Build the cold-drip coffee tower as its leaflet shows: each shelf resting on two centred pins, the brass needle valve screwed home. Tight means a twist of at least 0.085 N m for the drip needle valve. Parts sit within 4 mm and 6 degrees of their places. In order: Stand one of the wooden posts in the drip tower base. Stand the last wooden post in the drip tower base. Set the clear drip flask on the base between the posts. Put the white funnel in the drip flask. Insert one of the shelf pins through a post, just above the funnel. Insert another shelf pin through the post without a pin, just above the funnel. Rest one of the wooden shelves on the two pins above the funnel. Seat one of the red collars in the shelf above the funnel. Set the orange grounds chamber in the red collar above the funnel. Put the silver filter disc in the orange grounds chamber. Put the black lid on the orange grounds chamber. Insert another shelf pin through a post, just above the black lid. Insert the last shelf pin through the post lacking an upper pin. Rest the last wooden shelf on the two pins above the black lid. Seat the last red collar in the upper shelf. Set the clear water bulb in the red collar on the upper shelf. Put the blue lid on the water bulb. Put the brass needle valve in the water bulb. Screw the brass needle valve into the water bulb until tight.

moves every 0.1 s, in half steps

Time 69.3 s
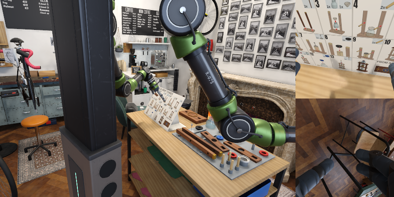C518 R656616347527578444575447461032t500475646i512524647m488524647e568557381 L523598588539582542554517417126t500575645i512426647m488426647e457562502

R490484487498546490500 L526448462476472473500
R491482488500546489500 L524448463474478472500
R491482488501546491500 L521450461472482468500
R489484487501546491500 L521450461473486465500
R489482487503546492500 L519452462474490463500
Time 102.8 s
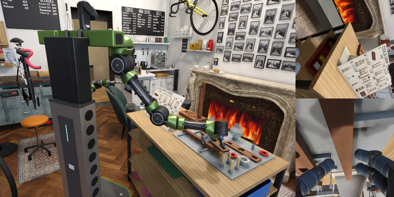C518 R597647499469576557412499453028t500477645i512522646m488522646e517599488 L424606673590540520544416468126t500575645i512426647m488426647e362617583

R497524499t500504500i500496500m500495500
Rt500504500i500496500m500496500
Rt500504500i500496500m500495500
Rt500504500i500495500m500501500
Rt500504500i500495500
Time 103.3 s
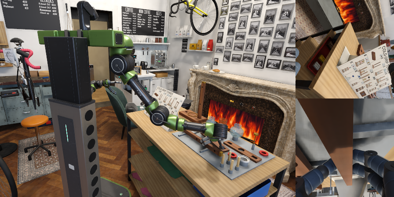C518 R597650499469576557412499453018t500482645i512517647m488517647e517599488 L424606673590540520544416468126t500575645i512426647m488426647e362617583

Rt500504499i500497499m500496499
Rt500513494i500490496m500488496
Rt500522489i500482492m500481493
Rt500524487i500480491m500480492
Ri500480491m500480492
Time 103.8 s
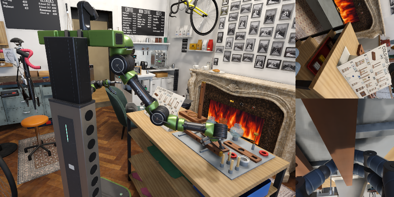C518 R597651499469576557412499453014t500485644i512516646m488516646e517599488 L424606673590540520544416468126t500575645i512426647m488426647e362617583

hold
Rt500522489m500479492
R497486499
R497466499
R497448499
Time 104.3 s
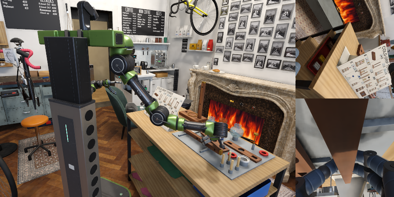C518 R597648499469576557412499453014t500485644i512516646m488516647e517599488 L424606673590540520544416468126t500575645i512426647m488426647e362617583

R497436499
R500422500497500499500
R504406500492502497500
R513390506484504491500
R520382512473506485500
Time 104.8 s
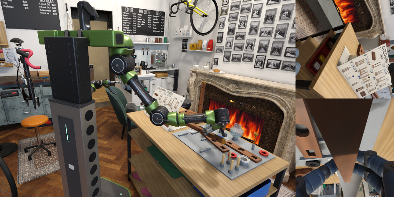C518 R599629500473581552411499454014t500485644i512516646m488516647e517599489 L424606673590540520544416468126t500575645i512426647m488426647e362617583

R526384518466506479500
R530392522464506475500
R534402527464506474500
R536410531464504474500
R536416535464504474500
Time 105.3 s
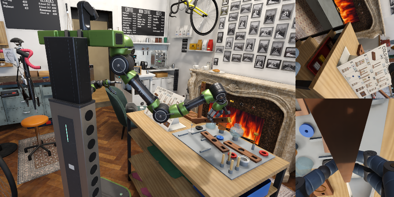C518 R607608505492596528409504458014t500485644i512516646m488516647e521598495 L424606673590540520544416468126t500575645i512426647m488426647e362617583

R534424538464504474500
R533430541463506472500
R532434543463506472500t500521490i500479491m500479490
R533436545462508474500
R533440545462508474500
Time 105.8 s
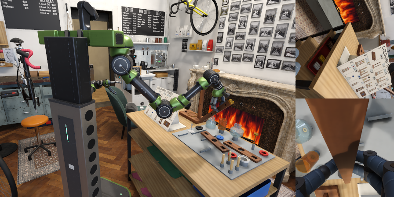C518 R615594513512599500409511460014t500485644i512516646m488516646e525595506 L424606673590540520544416468126t500575645i512426647m488426647e362617583

R533442545462510474500
R533440545463510476500
R533438541468510478500
R529438536477508485500
R522448523487506490500
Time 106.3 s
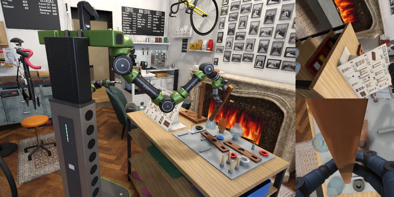C518 R623581522526593475408515463014t500485644i512516646m488516646e529590518 L424606673590540520544416468126t500575645i512426647m488426647e362617583

R511468513
hold
hold
hold
hold
B503504500
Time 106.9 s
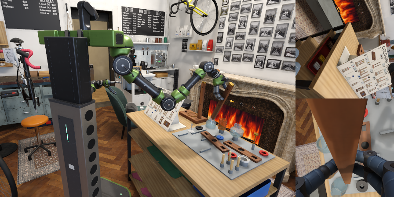C518 R624579523527593474408516464014t500485644i512516646m488516646e530588520 L424606673590540520544416468126t500575645i512426647m488426647e362617583

B508511501
B515519501
B521527501
B526534501
B530539502
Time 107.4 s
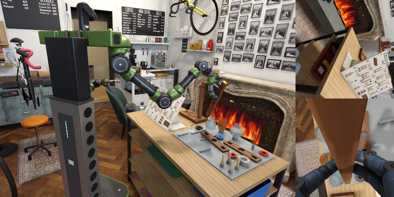C518 R618579537527593474408516463014t500485644i512516646m488516646e524588534 L416606686589540520544416468126t500575645i512426647m488426647e355617596

B534544503
B537548503
B539551502
B540552502
B541553503
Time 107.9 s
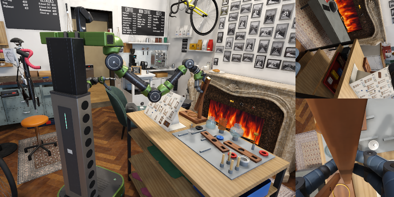C518 R604579565527593474409516462014t500485644i512516646m488516646e508588565 L402606713589540521545416469126t500575645i512426647m488426647e339617626

B540553503
B539551503
B537548503
B534544502
B530539502
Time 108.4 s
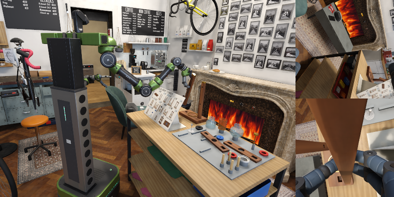C518 R587579599528593475409516461014t500485644i512516646m488516646e492588596 L383606744589540522545416469126t500575645i512426647m488426647e322617655

B525533502
Rt500520491m500478490 B520526501
B514518501
B508511501
hold
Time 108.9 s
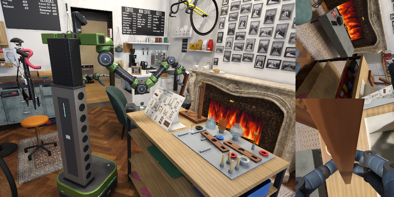C518 R578579618528593475409516461014t500485644i512516646m488516646e484588611 L373606762589540522545416470126t500575645i512426647m488426647e314617669

hold
hold
hold
hold
hold
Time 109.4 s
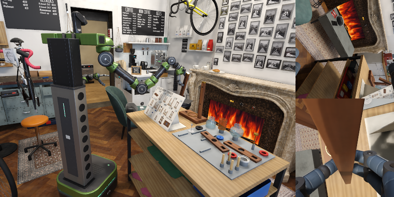C518 R578579617528593475409516461014t500485644i512516646m488516646e484588611 L374606761589540522545416469126t500575645i512426647m488426647e314617670

hold
hold
hold
hold
hold
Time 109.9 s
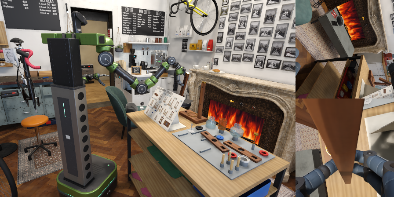C518 R578579617528593475409516461014t500485644i512516646m488516646e484588611 L373606761589540522545416469126t500575645i512426647m488426647e314617670

hold
R496498500 L497502499
R497510499e501512502 L497512499e501512502
R497528497e501530502 L497530499e501530502
R497544499e501544502 L497544499e501546502
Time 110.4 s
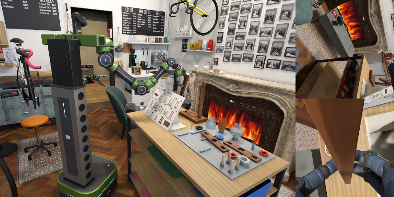C518 R578582617528593475409516461014t500485644i512516646m488516646e484590611 L373609761589540522545416469126t500575645i512426647m488426647e314619670

R497546499e501550502 L497548499e501552502
R497538499e503542501 L497540499e501544502
R496522500e501526502 L497524499e501528502
hold
hold
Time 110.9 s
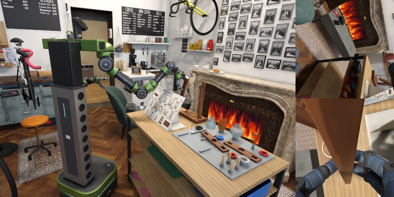C518 R578589617528593475409516461014t500485644i512516646m488516646e484598611 L373615761589540522545416469126t500575645i512426647m488426647e314627670

hold
hold
R509498512494500496500
R518498525488500492500
R528496538480500488500
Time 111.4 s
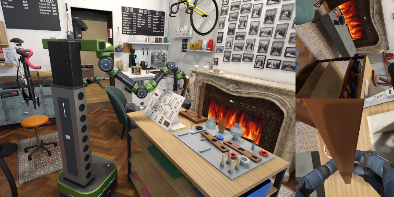C518 R581589619530591471410517460014t500485644i512516646m488516646e484598613 L373616761589540522545416469126t500575645i512426647m488426647e314627670

R533496545473502485500
R534500549467502483500
R533508545467502483500
R525518535473502485500
R516524524480502488500
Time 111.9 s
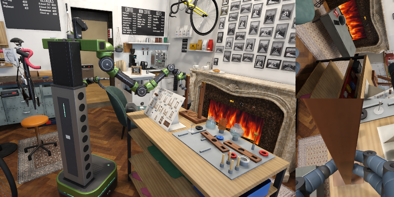C518 R588591628539579452411518458014t500485644i512516646m488516646e483597622 L373616761589540522545416469126t500575645i512426647m488426647e314627670

R508526514
R502522506
R498512501
R497504499499500498500
Rt500520491i500479490m500478489
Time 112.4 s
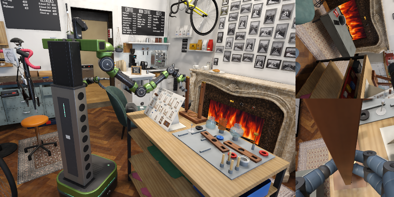C518 R589595629540576449411519458014t500485644i512516646m488516646e481598623 L373616761589540522545416469126t500575645i512426647m488426647e314627670

R496498500
hold
hold
R497504499
R497510499499504498500
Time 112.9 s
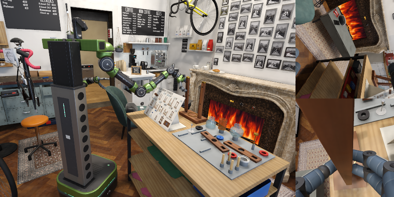C518 R589596630540576449411519458014t500484645i512515646m488515646e481598623 L373616761589540522545416469126t500575645i512426647m488426647e314627670

R495514498
R495512498499504498500
R495508493
R494504490
R497504493499500503500
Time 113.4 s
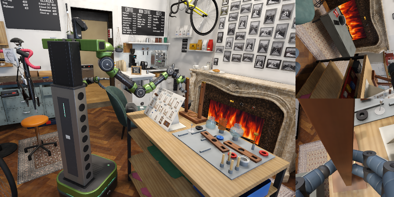C518 R589598629540575448411519460014t500484645i512515646m488515646e480600623 L373616761589540522545416469126t500575645i512426647m488426647e314627670

R503502501495500504500
R509500518488500507500
R515500533482498509500
R518500540478498511500
R520502544477498513500
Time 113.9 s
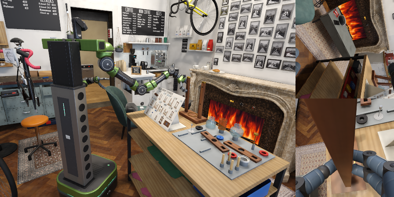C518 R591597634536571440410510458014t500484645i512515646m488515645e482595627 L373616761589540522545416469126t500575645i512426647m488426647e314627670

R522506545477498513500
R521510543479498513500
R515516533484498508500
R508522520491500506500
R502528510
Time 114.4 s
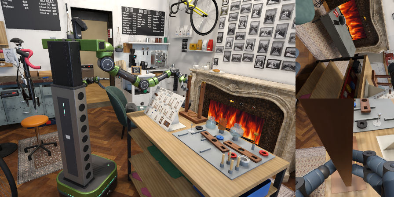C518 R595597642533565432410500456014t500484645i512515645m488514645e487585634 L373616761589540522545416469126t500575645i512426647m488426647e314627670

R501534504
R501542497t500524488i500482493m500482493
R500546496
R500548496
hold
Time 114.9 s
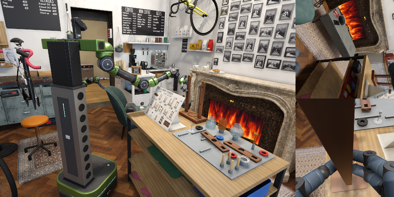C518 R595601642533565432410500457014t500484644i512515646m488515646e487585634 L373616761589540522545416469126t500575645i512426647m488426647e314627670

hold
hold
hold
hold
R494508485506500500500
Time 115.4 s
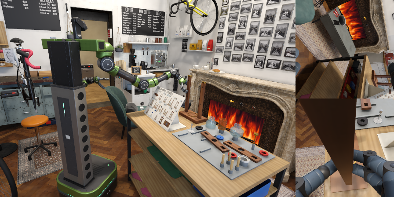C518 R595602642533565432410500456014t500485644i512515646m488515646e486585634 L373616761589540522545416469126t500575645i512426647m488426647e314627670

R490500476510500498500
R485494467515500494500
R483488464517500493500
R482482464517498493500m500480491
R482474464517498493500
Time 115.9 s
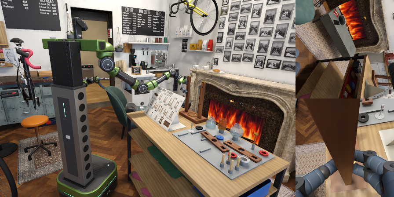C518 R593600636536571440410508456014t500485644i512516646m488516646e483592629 L374616761589540522545416469126t500575645i512426647m488426647e314627670

R480472467516500492500
R479472469516500492500
R482476471514500492500
R483480474513500495500
R489486483509500496500
